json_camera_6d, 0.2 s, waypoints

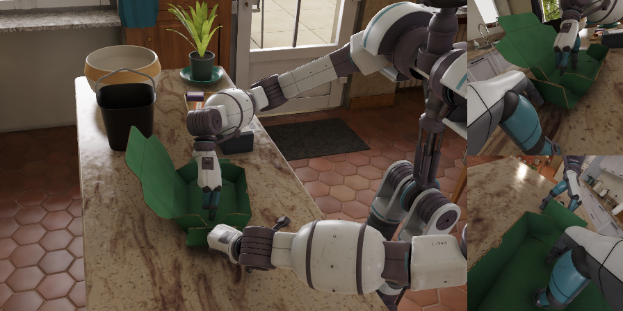R -66 151 1440, -3 84 54, 5 54 -84, 38, tips 24 17 154, 21 98 155, 9 55 93. L -5 262 1255, 9 58 81, 81 42 -40, 58, tips 21 -4 153, 20 -110 154, 9 -54 93. Base. Camera 938, 3 -84 -55
{"right": {"position": [-0.066, 0.151, 1.440], "rotation": [0.998, 0.000, 0.058, 0.049, 0.543, -0.838], "gripper": 0.038, "thumb": [0.024, 0.017, 0.154], "index": [0.021, 0.098, 0.155], "middle": [0.009, 0.055, 0.093]}, "left": {"position": [-0.005, 0.262, 1.255], "rotation": [0.577, -0.692, 0.433, 0.811, 0.424, -0.403], "gripper": 0.058, "thumb": [0.021, -0.004, 0.153], "index": [0.020, -0.110, 0.154], "middle": [0.009, -0.054, 0.093]}, "base": [0.000, 0.000, 0.000]}

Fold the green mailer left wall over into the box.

{"right": {"position": [-0.068, 0.168, 1.454], "rotation": [0.998, -0.004, 0.060, 0.052, 0.550, -0.834], "gripper": 0.023, "thumb": [0.022, 0.024, 0.153], "index": [0.022, 0.093, 0.155], "middle": [0.009, 0.054, 0.093]}, "left": {"position": [-0.014, 0.244, 1.253], "rotation": [0.668, -0.626, 0.402, 0.741, 0.514, -0.433], "gripper": 0.052, "thumb": [0.021, -0.009, 0.153], "index": [0.022, -0.106, 0.155], "middle": [0.009, -0.054, 0.093]}, "base": [0.000, 0.000, 0.000]}
